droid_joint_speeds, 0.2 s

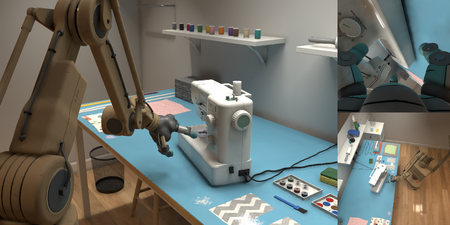R joints 1 44 149 -43 54 -59, 681 -129 138, 58 -56 -60, 43 83 -36, 107, tips 0 -65 120, 55 32 120, -55 32 120. Torso joints 47. Camera -442 -365 600, 93 22 -31, 23 -97 -2

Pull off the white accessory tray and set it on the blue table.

[-0.07, 0.17, -0.28, 0.11, 0.24, -0.69, 0.16, 0.000, 0.000, 0.000, 0.000, 0.000, 0.000, 0.000, 0.000, 0.000, 0.000]
